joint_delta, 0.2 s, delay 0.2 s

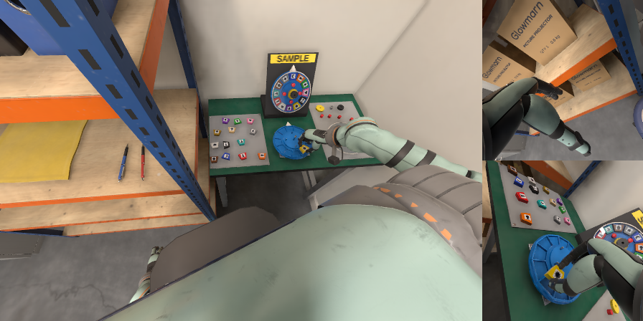R joints -32 62 10 127 68 -51 18, 290 -395 367, 0 1 -100, 96 27 0, 10, tips 12 24 104, 13 56 105, 6 38 53. L joints -29 16 -20 88 -19 -20 45, 177 243 81, 0 0 -100, -100 0 0, 81, tips 13 10 103, 18 -89 104, 3 -90 105. Torso joints 271. Base. Camera 99 -30 904, 39 -22 -89, -42 -91 4

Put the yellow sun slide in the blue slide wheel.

R494455493488441494535490t502510497i501490498m500500500 L500500500500500499500500t500500500i500500500m500500500 B500500500
